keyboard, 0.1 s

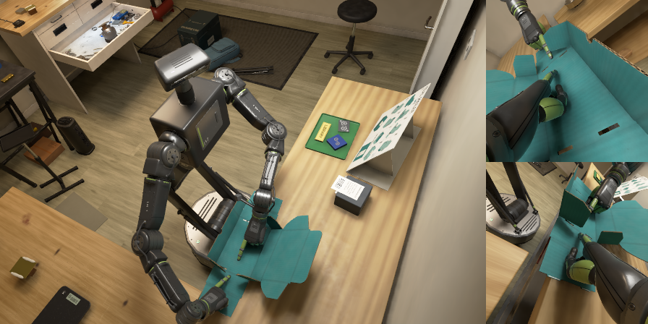R -239 1295 332, 0 100 -6, 57 5 82, 0, tips 31 82 82, 24 149 89, 5 40 64, -10 38 59, -22 38 54. L -95 1294 578, 1 100 5, 42 -5 91, 0, tips 30 -85 81, 30 -148 90, 5 -39 63, -10 -38 58, -22 -38 54. Base. Camera 2138, -8 79 60, 99 11 0

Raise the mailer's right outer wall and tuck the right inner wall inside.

R> thumb 0 0 1 index 2 -2 2 middle -1 -1 0 L> index -2 0 -1 middle 0 -2 1
